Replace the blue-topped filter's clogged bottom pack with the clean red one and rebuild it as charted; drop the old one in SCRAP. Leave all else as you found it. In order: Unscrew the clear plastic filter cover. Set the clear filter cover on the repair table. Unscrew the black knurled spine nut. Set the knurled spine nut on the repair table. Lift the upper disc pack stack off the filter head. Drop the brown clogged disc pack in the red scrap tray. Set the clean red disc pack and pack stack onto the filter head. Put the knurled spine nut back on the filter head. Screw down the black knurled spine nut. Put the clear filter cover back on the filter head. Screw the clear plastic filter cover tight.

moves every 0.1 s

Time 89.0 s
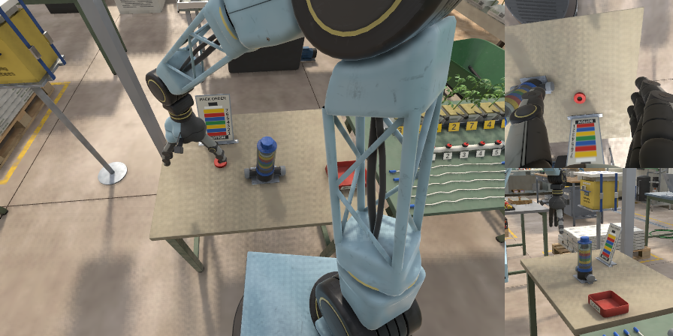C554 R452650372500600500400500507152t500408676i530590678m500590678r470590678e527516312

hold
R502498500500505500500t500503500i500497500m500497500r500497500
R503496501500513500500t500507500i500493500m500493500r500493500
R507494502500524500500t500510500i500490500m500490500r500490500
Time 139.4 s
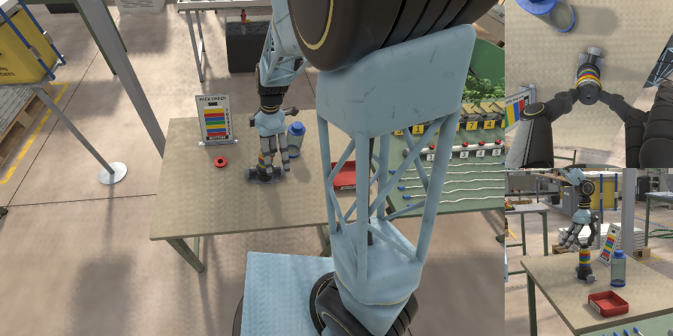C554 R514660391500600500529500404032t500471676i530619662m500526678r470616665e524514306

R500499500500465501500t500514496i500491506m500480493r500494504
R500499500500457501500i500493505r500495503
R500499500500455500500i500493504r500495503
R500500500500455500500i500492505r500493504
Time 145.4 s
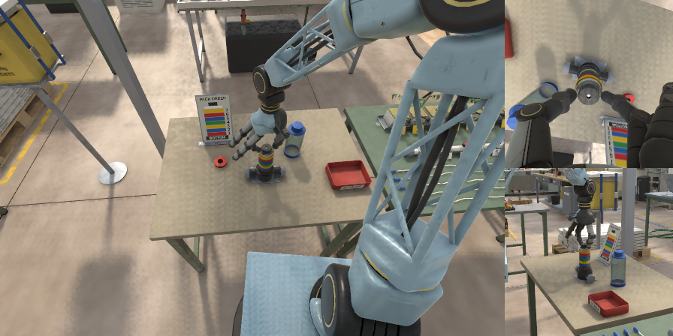C554 R514660391500600500402500482043t500466676i530624657m500532678r470624658e556514316

R501500500501544500500
R501500500501544500500
R500500499500544500500
R499499500500544500500
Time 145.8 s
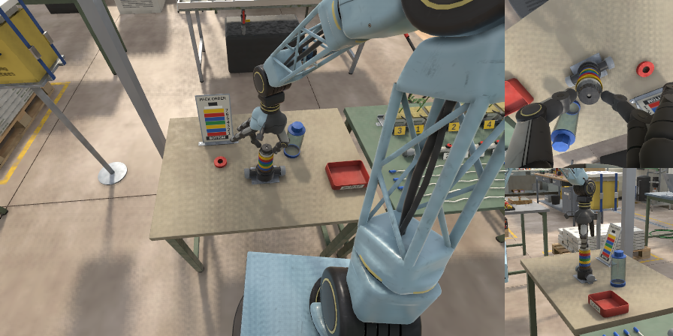C554 R514660391500600500412500547043t500466676i530624657m500532678r470625657e551513314

R500500500500544500500
R500500500500544500500
R500500500500544500500
R500500500500544500500
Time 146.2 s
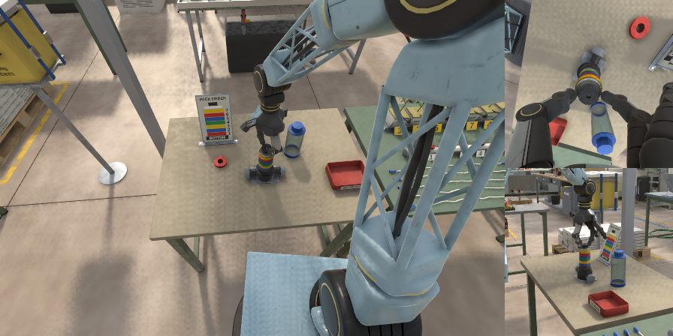C554 R514660391500600500461500592043t500466676i530624657m500532678r470625657e546513312

R500500500500544500500
R500500500500544499500
R500500500500544499500
R500500499501545500500
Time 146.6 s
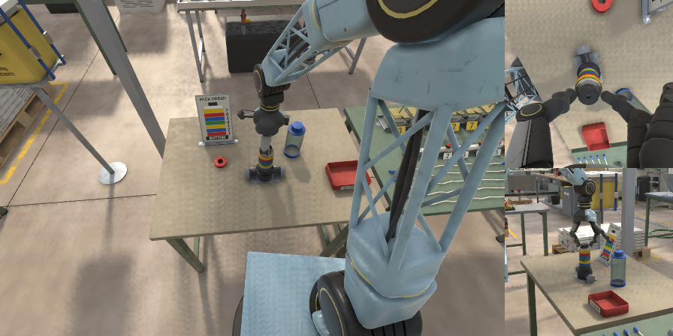C554 R514660391500600500528500596043t500466676i530624657m500532678r470625657e542513311

R500500500501545500500
R500499500500544500500
R500500500500544500500
R500500500500544500500
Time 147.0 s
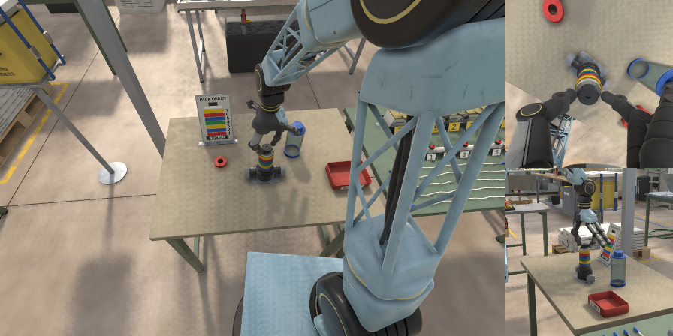C554 R514660391500600500583500556043t500466676i530624657m500532678r470625657e538512309

R500500500500544500500
R500500500500544500500
R500500500500544499500
R500500500500544499500
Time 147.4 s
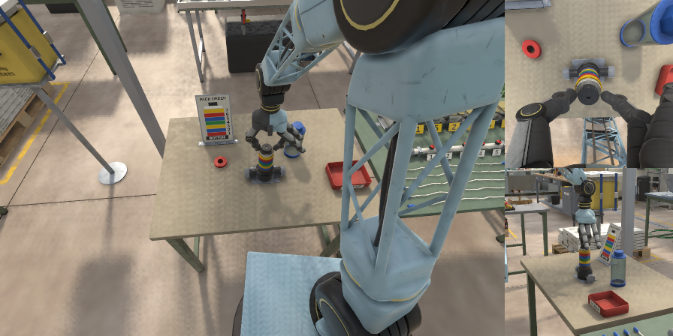C554 R514660391500600500600500492043t500466676i530624657m500532678r470625657e533513308

R500500500500544500500
R500500499501544500500
R500500500501544499500
R500500500500544499500
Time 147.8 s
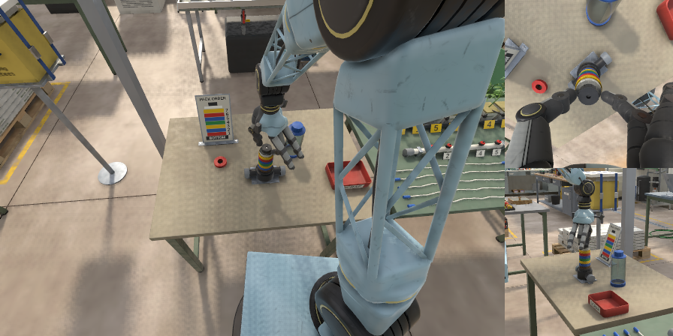C554 R514660391500600500572500431043t500466676i530624657m500532678r470625657e528513307

R500500500500545500500
R501499500500539500500
R500499500500521500500
R500500500500506500500
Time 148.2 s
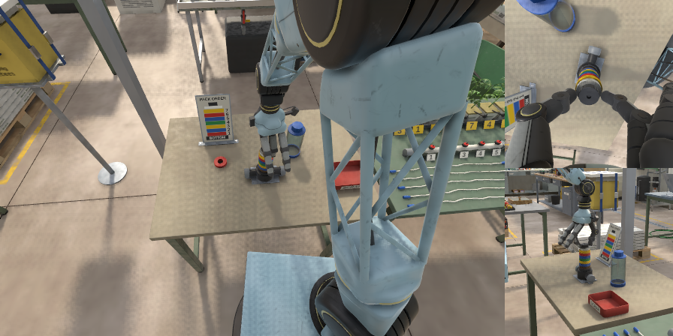C554 R514660391500600500527500404043t500466676i530624657m500532678r470625657e524513306

hold
hold
Rt500502500m500498500
Rt500506500m500495500
Rt500509500m500491500e496500499
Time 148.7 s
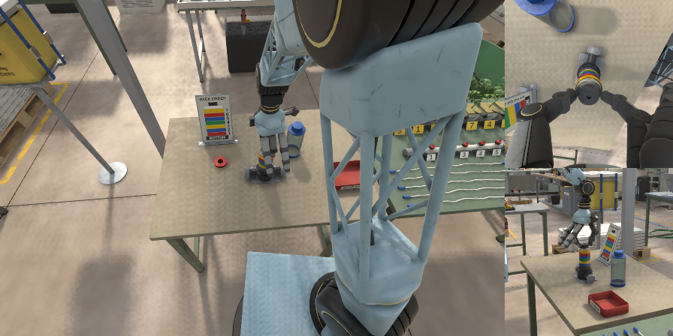C554 R514660391500600500527500404040t500467676i530624657m500530678r470625657e524513306

R500500500500499500500t500511500m500489500
Rt500501500m500499500
R500500500500500500500t500504498i500497502m500492497r500496503
Rt500509496i500493506m500484494r500493506
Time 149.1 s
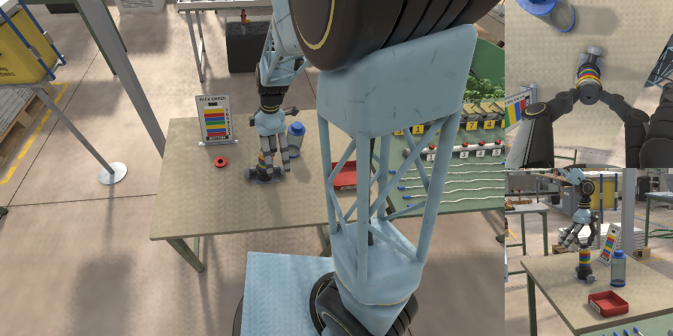C554 R514660391500600500527500404032t500471676i530623658m500527678r470624657e523514306

R500500500500497500500t500512495i500493506m500480492r500492506
R500500500500481500500i500492506m500481493r500492506
R500499500500464500500t500513496i500492506m500480493r500492506
R500499500500457500500i500492506r500492505
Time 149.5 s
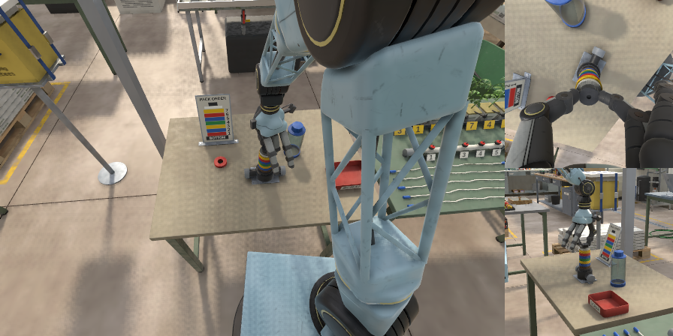C554 R514660391500600500553500415030t500473675i530614665m500525677r470614665e525513306

R500499500500456500500i500492505r500492505
R500499500500455500500i500492505r500492505
R500499500500455501500i500493504r500492504
R500499500500456501500i500492504r500492504
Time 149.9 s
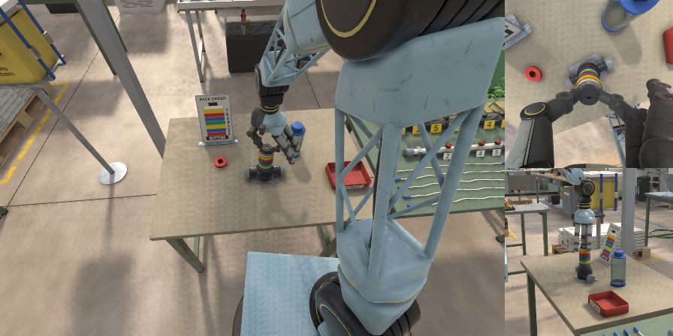C554 R514660391500600500595500468029t500473675i530605671m500525677r470605671e530513307

R500499500500456500500r500493504
R500499500500455500500i500494503
R500499500499456500500i500494502r500496503
R501499500500456500500r500496502
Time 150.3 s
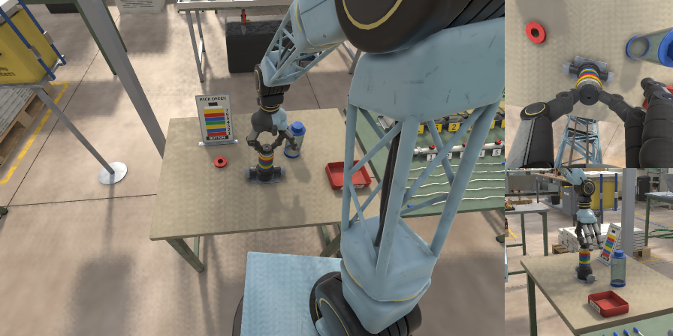C554 R513660391500600500594500534029t500473675i530597675m500525677r470598675e535513309

R501499500500455500500
R501499500500455500500
R501499500499456500500
R501499500500456500500
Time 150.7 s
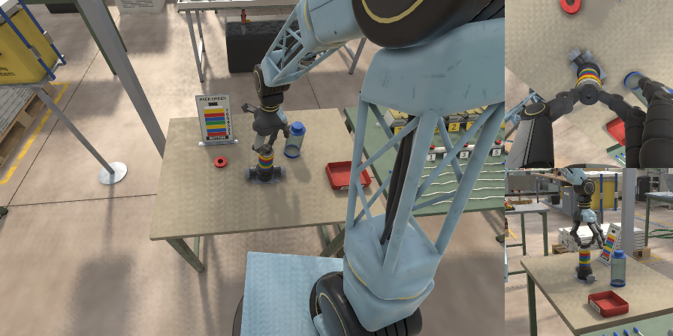C554 R514660391500600500551500586029t500473675i530594676m500525677r470595676e539512310

R501499500500456501500
R501499500500456500500
R501499500499455500500
R500499500499455500500
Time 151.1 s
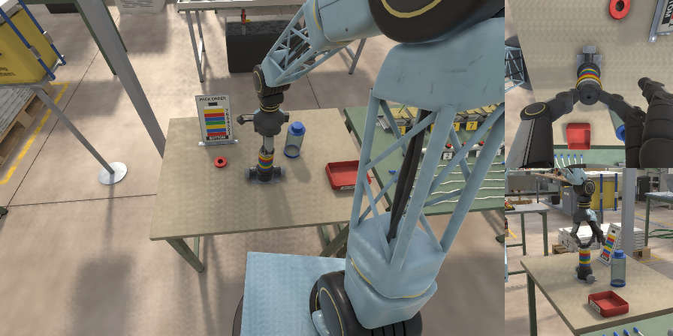C554 R514660391500600500485500599029t500473675i530594676m500525677r470595676e543512311

R501499501500456500500
R501499500500456500500
R501499501500456500500
R501499501499456500500
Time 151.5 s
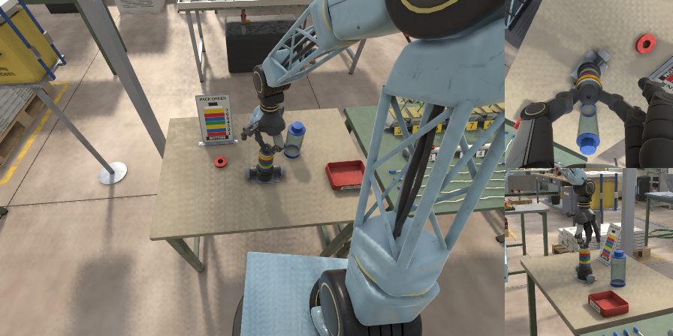C554 R514660391500600500427500568029t500472675i530594676m500525677r470595676e548513312

R500499501500455500500
R500499501500455500500
R501499501500456500500
R500499501499456500500
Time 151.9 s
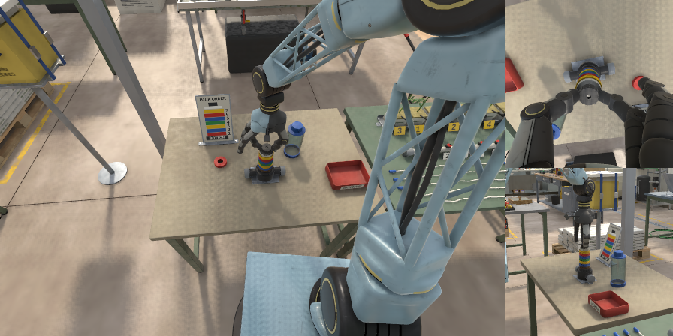C554 R514660391500600500400500506029t500472675i530594676m500525677r470595676e552513314

R500499501499455500500
R500499501500455500500
R500499501500456501500
R500499501500456501500
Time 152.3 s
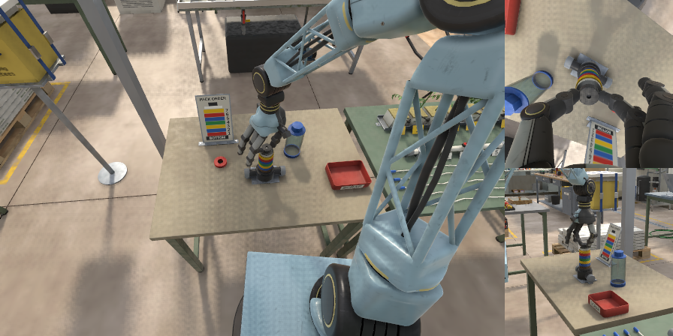C554 R514660391500600500419500442029t500472675i530594676m500525677r470595676e558514316

R500499501500455500500
R500499500500454500500e518505506
R500499500500453500500
R500499500500453500500
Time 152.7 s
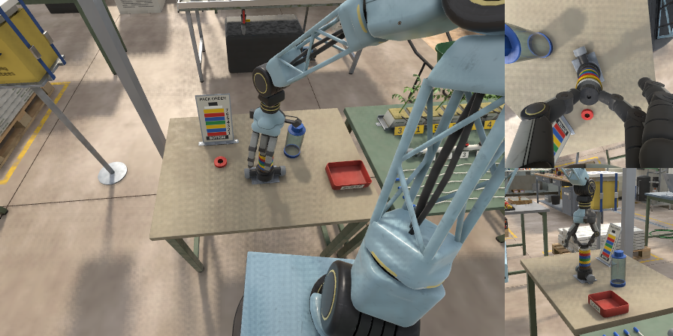C554 R514659391500600500475500403029t500473675i530594676m500525678r470595676e565516319

R499499500500453500500
R500499500500453500500
R500499500500456500500
R499499500500472500500
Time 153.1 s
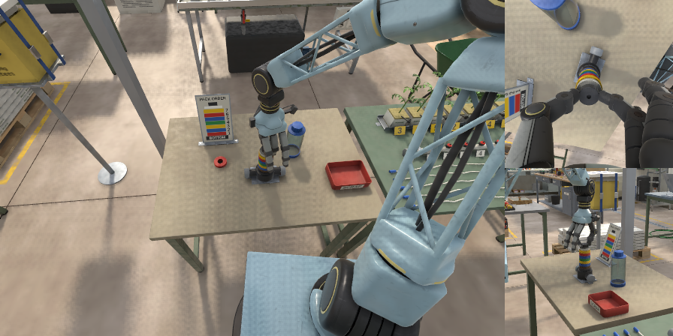C554 R514659391500600500544500410029t500473675i530594676m500525678r470595676e574519322

hold
R500499500
hold
Rt500510497m500485495
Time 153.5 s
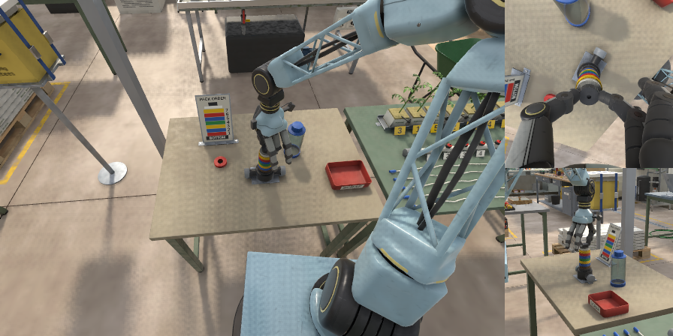C554 R514659391500600500551500414029t500473675i530594676m500526678r470595676e575520323

Rt500503499m500495499e505502502
Rt500499500m500501500
R500499500500499501500
Rt500499500
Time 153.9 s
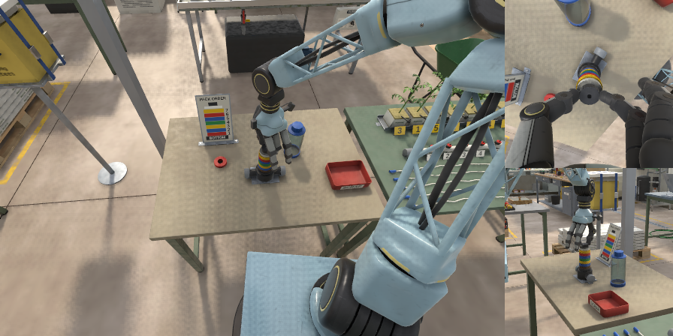C554 R514659391500600500552500415033t500471676i530594676m500528678r470595676e576520323

R500500500500500500500t500499500m500500499
R500500500500504500500t500496500i500504498m500502500r500504498
R500500500500521500500t500494500i500512494m500505500r500512494
R500500499500539500500t500495500i500516491m500505500r500520489
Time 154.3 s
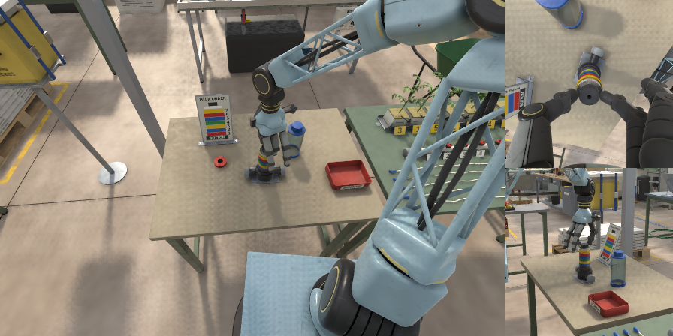C554 R513659391500600500532500405040t500467676i530601673m500531678r470602673e574519322

R499500499500547500500i500520488m500503500r500520488
R500499500500547500500r500516489
R501499500500546500500i500510494r500510492
R500499500500546500500i500507495r500506494
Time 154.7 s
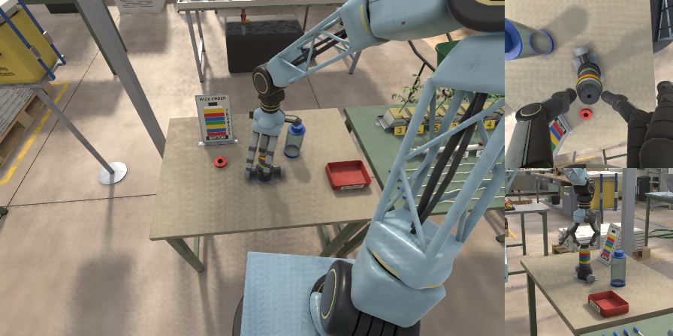C554 R514659391499600500462500408044t500465676i530619661m500533678r470621660e566516319

R500500500500546500500i500506495r500504496
R500500500500546499500
R500500500500546499500i500503497
R500500500500546500500
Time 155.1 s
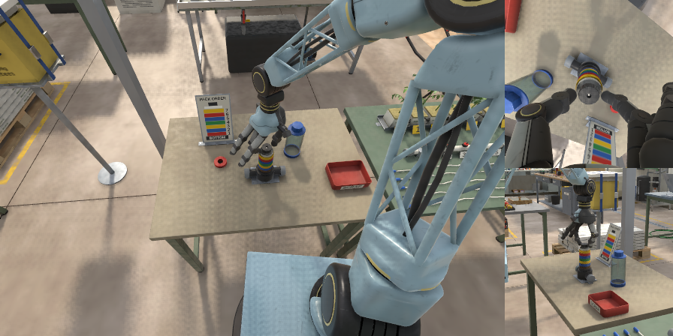C554 R514659391500600500411500455044t500465676i530624657m500533678r470624657e559514316

R500500500500545500500
R501500500500544500500
R500500500500544500500
R500499499500544500500
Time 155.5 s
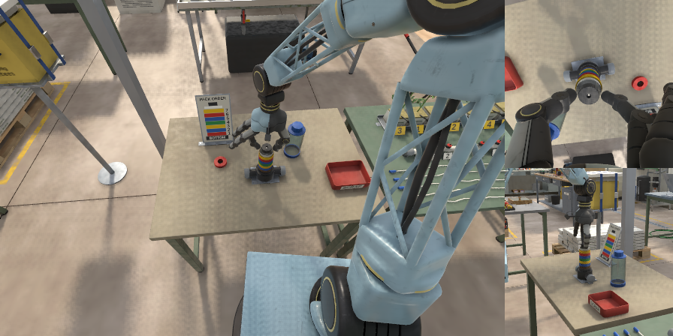C554 R514659391500600500402500522044t500465676i530624657m500533678r470624657e553513314

R500499499500544500500
R500500500500544500500
R501500500500544500500
R501500500500544499500
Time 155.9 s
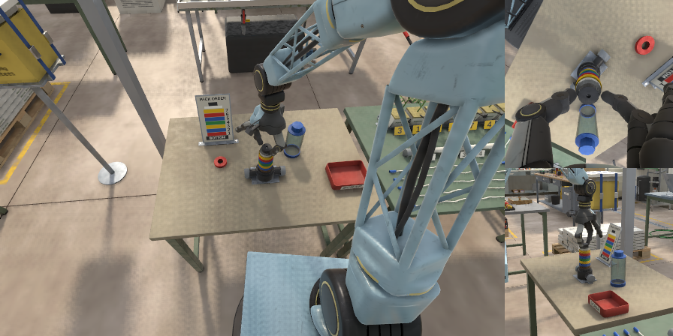C554 R514659391500600500438500578044t500465676i530625657m500533678r470624657e548513313

R500500500500544499500
R499500500501545500500
R500500500501545500500
R500500499500544500500
